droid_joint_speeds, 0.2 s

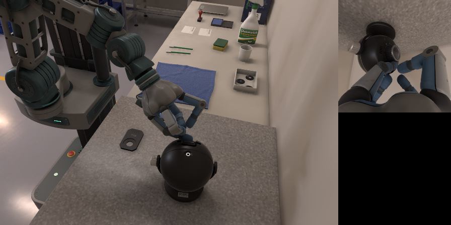R joints -34 -61 3 119 19 12 -27, 262 582 136, 26 69 -67, -43 71 56, 2, tips 0 0 157, 21 0 124, 0 21 125, -21 0 124. Torso joints 530. Camera 687 641 594, -72 -19 -66, -28 96 3

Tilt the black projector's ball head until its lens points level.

[-0.05, -0.09, 0.01, 0.16, 0.18, -0.22, 0.06, 0.98, 0.000, 0.000, 0.000, 0.000, 0.000, 0.000, 0.000, 0.000, 0.000, 0.000, 0.000, 0.000, 0.000]
